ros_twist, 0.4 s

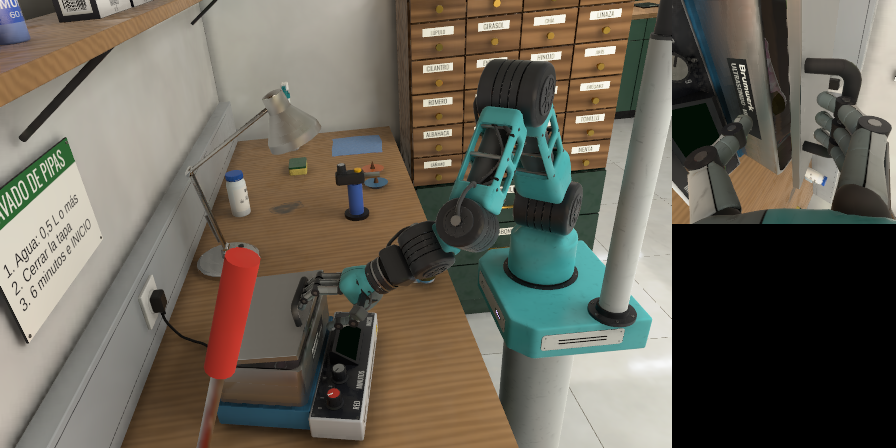R 523 258 167, 81 -15 -57, 56 -10 82, 57, tips 0 -37 122, 19 35 123, 0 35 123, -19 35 123. Camera 468 985 740, 1 -88 -48, -100 4 -9

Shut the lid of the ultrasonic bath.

twist: {linear: {x: -0.008, y: 0.002, z: -0.026}, angular: {x: -0.01, y: -0.02, z: 0.00}}
gripper: {position: 0.058}
thumb: {thumb_x: 0.000, thumb_y: 0.000, thumb_z: 0.000}
index: {index_x: 0.000, index_y: 0.000, index_z: 0.000}
middle: {middle_x: 0.000, middle_y: 0.000, middle_z: 0.000}
ring: {ring_x: 0.000, ring_y: 0.004, ring_z: 0.000}
